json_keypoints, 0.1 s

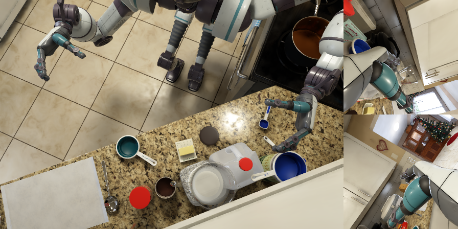R 600 -289 276, 51 85 14, 85 -52 10, 119, tips 21 -14 152, 34 129 154, 9 130 155. L 530 447 338, 57 -80 16, -82 -56 11, 119, tips 21 14 152, 30 -130 154, 6 -130 154. Camera 786 212 1101, -20 -9 -98, -40 92 0
{"right": {"points": [539.3, -391.2, 259.5, 541.3, -252.8, 268.8, 659.1, -325.3, 282.7], "thumb": [21.3, -13.6, 151.9], "index": [33.6, 129.1, 153.8], "middle": [8.9, 130.2, 154.5]}, "left": {"points": [460.9, 544.0, 319.6, 472.6, 408.4, 346.0, 586.6, 486.5, 330.9], "thumb": [21.4, 13.5, 151.9], "index": [29.9, -129.6, 153.6], "middle": [5.8, -130.1, 154.5]}}

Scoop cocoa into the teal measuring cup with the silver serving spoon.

{"right": {"points": [546.7, -385.9, 258.4, 552.3, -249.7, 266.1, 663.1, -317.5, 278.7], "thumb": [21.3, -6.6, 152.9], "index": [33.6, 120.1, 154.8], "middle": [8.9, 123.2, 154.5]}}
